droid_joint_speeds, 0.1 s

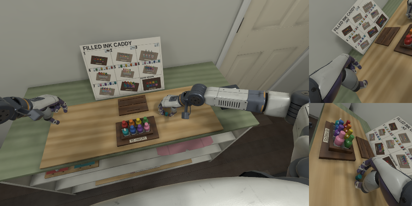R joints 55 55 -85 103 68 -31 -6, 499 -166 830, 3 5 -100, 58 81 6, 25, tips 15 27 124, 24 67 125, 6 67 125, -10 41 66, -21 39 59. L joints 63 76 -75 118 64 -48 24, 501 293 964, 0 0 -100, -91 42 0, 25, tips 15 -19 125, 15 -74 125, 6 -43 74, -10 -40 66, -22 -39 59. Torso joints 746. Base. Camera 122 -16 1449, 59 -13 -80, -22 -98 0

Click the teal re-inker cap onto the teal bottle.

[0.00, 0.00, 0.00, 0.00, 0.00, 0.00, 0.00, 0.82, 0.001, 0.015, 0.000, 0.000, -0.022, 0.001, 0.000, -0.022, 0.000, 0.000, 0.000, 0.000, 0.000, 0.000, 0.000, 0.00, 0.00, 0.00, 0.00, 0.00, 0.00, 0.00, 0.74, 0.000, 0.000, 0.000, 0.000, 0.000, 0.000, 0.000, 0.000, 0.000, 0.000, 0.000, 0.000, 0.000, 0.000, 0.000, 0.000, 0.000, 0.000, 0.00]
